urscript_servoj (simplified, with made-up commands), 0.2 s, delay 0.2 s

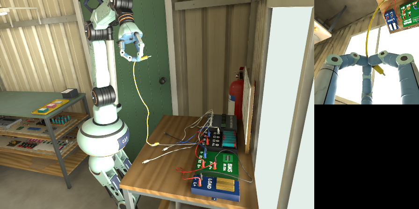R joints 36 -7 81 -4 72 -66, 369 -281 561, 32 -39 -86, 84 54 7, 0, tips 0 -4 134, 9 6 133, -6 4 135. Torso joints 299. Base. Camera 714 -1020 711, -33 86 -39, 94 32 -9
servoj([0.6301, -0.1274, 1.4092, -0.0732, 1.2580, -1.1566])
rq_move(255)
set_thumb([0.000, -0.004, 0.134])
set_index([0.009, 0.006, 0.133])
set_middle([-0.006, 0.004, 0.135])
set_torso([0.299])
set_base([0.000, 0.000, 0.0000])

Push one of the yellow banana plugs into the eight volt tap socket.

servoj([0.5845, -0.0484, 1.4661, -0.1544, 1.2594, -1.2116])
set_thumb([0.000, 0.003, 0.129])
set_index([0.003, 0.001, 0.129])
set_middle([0.003, -0.002, 0.128])
